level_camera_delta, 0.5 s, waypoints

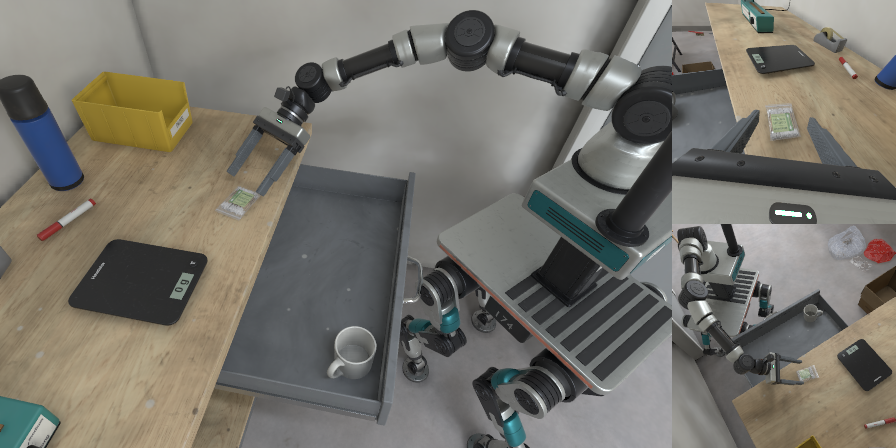R -182 681 763, -54 56 -63, -76 0 66, 90. Camera 887, 2 73 68, 100 -3 0

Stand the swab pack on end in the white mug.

R490536493500500500500
